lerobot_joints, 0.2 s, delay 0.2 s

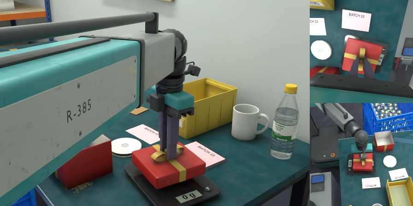R joints -34 85 176 0 -85 37, 626 384 86, 0 0 -100, -7 -100 0, 17. Torso joints 650. Camera 133 -193 527, 57 73 -38, 79 -61 0
{"j1.pos": -33.7, "j2.pos": 84.6, "j3.pos": 175.7, "j4.pos": 0.0, "j5.pos": -84.8, "j6.pos": 37.5, "grip.pos": 13, "t1.pos": 649.6}

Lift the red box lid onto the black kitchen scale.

{"j1.pos": -33.7, "j2.pos": 84.1, "j3.pos": 176.0, "j4.pos": 0.0, "j5.pos": -84.2, "j6.pos": 37.5, "grip.pos": 10, "t1.pos": 649.7}
